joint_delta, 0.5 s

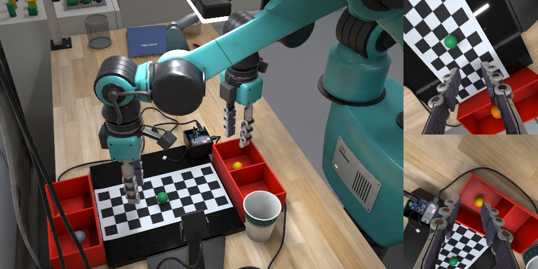R joints -12 11 146 0 90 -10, 377 -104 98, 0 0 -100, -38 93 0, 36. L joints -18 46 122 0 90 -2, 632 -16 92, -1 0 -100, 33 94 0, 36. Torso joints 81. Camera 664 570 716, -22 -73 -65, -96 29 0

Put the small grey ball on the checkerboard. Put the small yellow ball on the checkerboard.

R465520502500501318500 L525575416496495228500
